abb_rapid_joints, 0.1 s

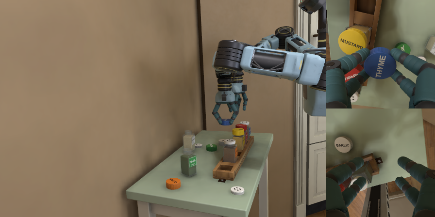R joints 142 47 -147 116 117 -64 156, 425 -235 158, -1 2 -100, -33 -94 -1, 50, tips 18 -33 131, 19 33 131, -19 33 131, -19 -33 131. L joints 105 12 -104 93 -76 79 88, 432 -17 146, 0 1 -100, 98 19 0, 29, tips 19 22 130, 19 -23 130, -19 -24 130, -19 22 130. Torso joints 707. Base. Camera 135 1168 420, 45 -88 -17, -90 -44 -7
T_ROB_R: MoveAbsJ [141.9,46.6,-146.8,116.5,116.6,-64.4,155.7], vmax, fine, tool0;
T_ROB_R: g_MoveTo 49.5;
T_ROB_R: Set_thumb [18.5,-32.5,130.6];
T_ROB_R: Set_index [18.6,33.2,130.7];
T_ROB_R: Set_middle [-18.6,32.6,130.8];
T_ROB_R: Set_ring [-18.6,-32.5,131.0];
T_ROB_L: MoveAbsJ [105.4,12.5,-104.4,93.1,-75.6,79.0,88.3], vmax, fine, tool0;
T_ROB_L: g_MoveTo 28.5;
T_ROB_L: Set_thumb [19.1,21.6,129.9];
T_ROB_L: Set_index [18.6,-23.1,130.4];
T_ROB_L: Set_middle [-18.6,-23.6,130.4];
T_ROB_L: Set_ring [-18.6,22.3,130.5];
Set_torso [707.3];
Set_base [0.0,0.0,0.0];

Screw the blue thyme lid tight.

T_ROB_R: MoveAbsJ [138.3,57.4,-144.2,110.5,109.8,-72.4,147.5], vmax, fine, tool0;
T_ROB_R: g_MoveTo 49.2;
T_ROB_R: Set_index [18.6,32.9,130.6];
T_ROB_R: Set_middle [-18.6,33.1,130.8];
T_ROB_R: Set_ring [-18.6,-32.4,131.0];
T_ROB_L: MoveAbsJ [106.6,0.2,-104.7,86.0,-72.0,77.2,127.1], vmax, fine, tool0;
T_ROB_L: g_MoveTo 13.6;
T_ROB_L: Set_thumb [18.4,8.5,125.8];
T_ROB_L: Set_index [18.6,-0.3,121.5];
T_ROB_L: Set_middle [-18.6,-0.8,121.5];
T_ROB_L: Set_ring [-18.6,-0.7,121.5];
Set_base [0.0,0.1,0.0];
